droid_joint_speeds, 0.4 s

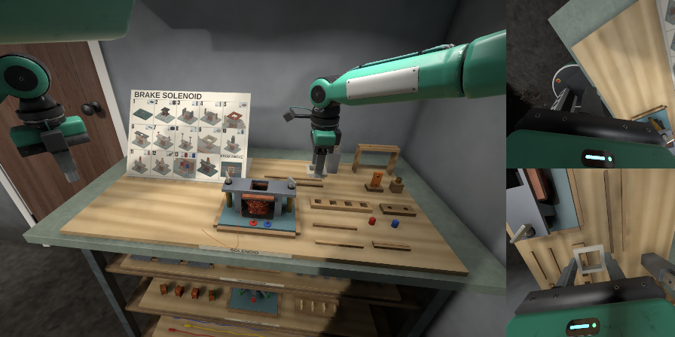R joints 29 57 -56 97 57 -73 -46, 494 -391 121, 1 0 -100, 99 -16 1, 53. L joints 13 39 -46 123 37 -99 95, 377 194 177, 1 0 -100, 64 -77 1, 0. Torso joints 945. Base. Camera -66 -195 448, 86 -2 -50, -3 -100 0

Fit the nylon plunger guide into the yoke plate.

[0.01, -0.12, -0.05, 0.52, -0.18, -0.34, 0.53, 0.61, 0.00, 0.00, 0.00, 0.00, 0.00, 0.00, 0.00, 1.00, 0.000, 0.000, 0.000, 0.000]
